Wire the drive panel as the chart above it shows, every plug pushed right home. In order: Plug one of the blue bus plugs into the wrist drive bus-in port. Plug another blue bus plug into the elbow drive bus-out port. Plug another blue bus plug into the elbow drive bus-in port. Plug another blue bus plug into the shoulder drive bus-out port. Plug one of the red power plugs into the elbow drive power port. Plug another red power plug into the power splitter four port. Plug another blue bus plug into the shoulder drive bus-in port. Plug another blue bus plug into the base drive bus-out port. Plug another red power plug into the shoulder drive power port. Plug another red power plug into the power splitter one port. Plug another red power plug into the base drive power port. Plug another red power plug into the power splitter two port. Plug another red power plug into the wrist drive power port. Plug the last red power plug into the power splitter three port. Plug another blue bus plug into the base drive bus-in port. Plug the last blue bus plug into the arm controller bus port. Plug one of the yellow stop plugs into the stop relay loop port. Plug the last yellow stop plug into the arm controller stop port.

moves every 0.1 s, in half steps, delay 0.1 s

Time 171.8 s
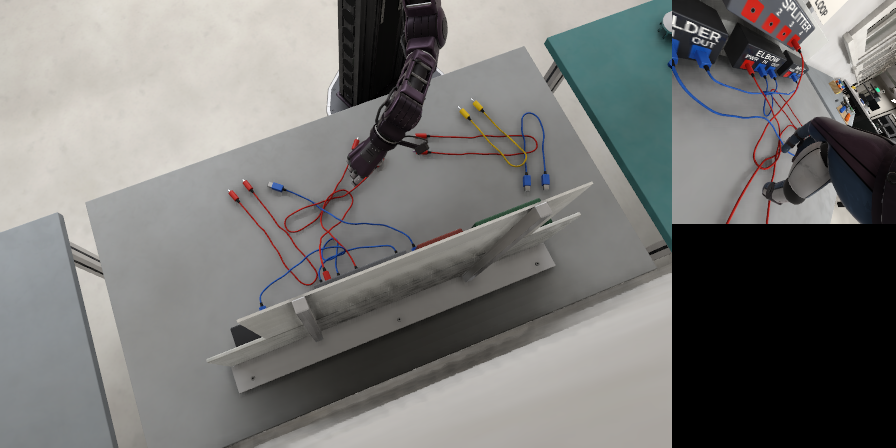C572 R513777372488599511431500428028t513511604i513567605m506536563r492534555l482533550e553746449

R372512505525472536500
R374516504524472537500
R377520505524472537500
R386530504523470540500
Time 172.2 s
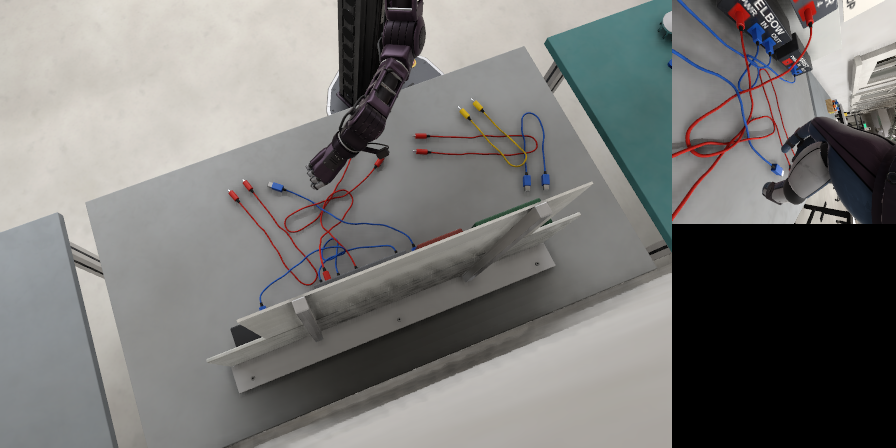C572 R484780373459588525448500415028t513511604i513567605m506536563r492534555l482533550e534748446

R400538506519470542500
R428546505514478531500
R460546505506488517500
R486532503
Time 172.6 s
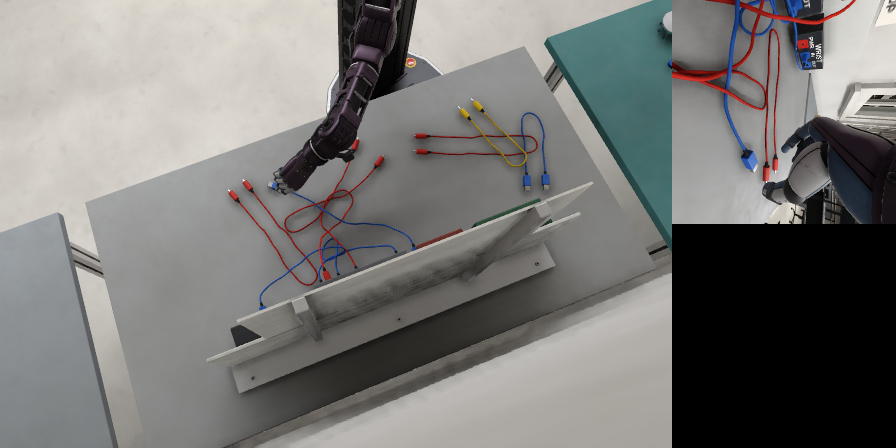C572 R465787374436572526463501407028t513511604i513567605m506536563r492534555l482533550e522748448

R499514503
hold
hold
hold
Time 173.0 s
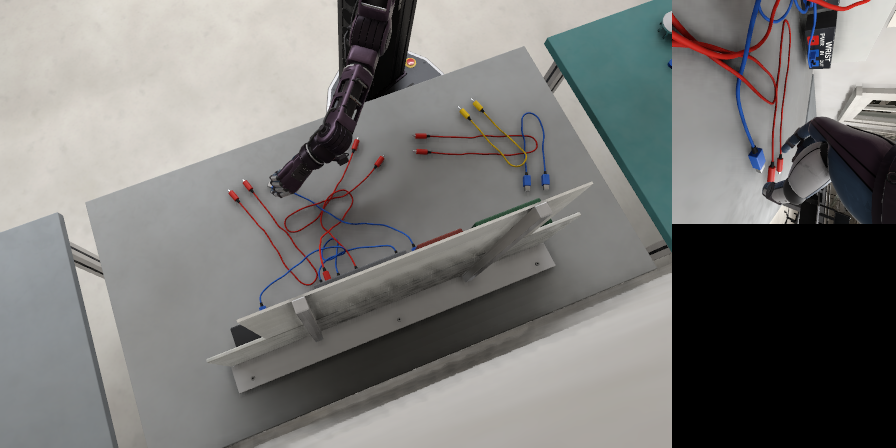C572 R464790374434571526464500407028t513511604i513567605m506536563r492534555l482533550e521748448

R500508500t500505500i500495500
R499518498498498501500
R498524496t500505500i500495500
R498526496t500504500i500495500
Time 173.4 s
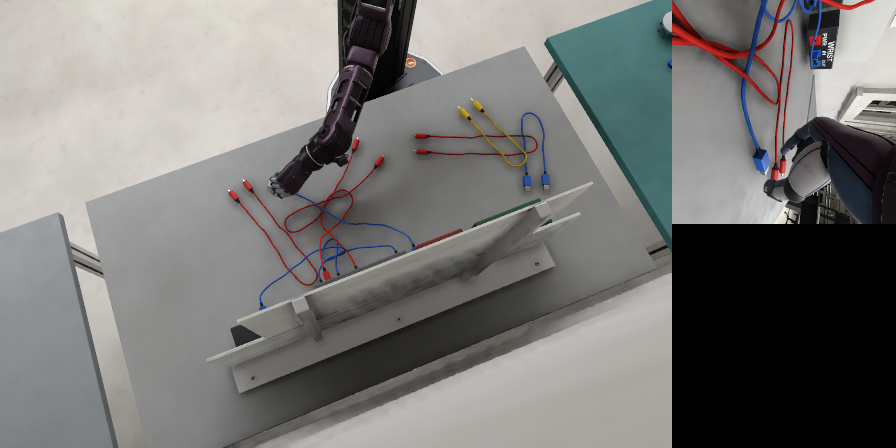C572 R463793374434571525464500407021t513515604i513563605m506536563r492534555l482533550e521747448

R499524498500498500500t500504500i500495500
R500522500t500504500i500495500
R503516501t500504500i500495500
R503508501t500504500i500495500
